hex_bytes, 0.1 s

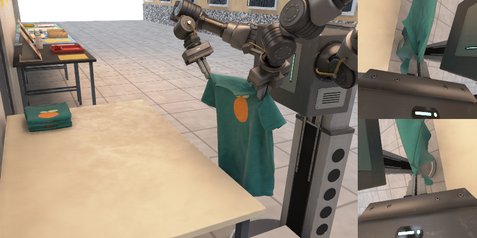R 119 292 1223, 46 82 -34, -86 32 -40, 2. L 257 278 930, 4 82 57, 86 -32 40, 4. Base. Camera 583, 0 36 93, 100 -1 0

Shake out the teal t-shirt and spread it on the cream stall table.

7F886480B7E28027EDFFF7F0783826800800800FFF800800800
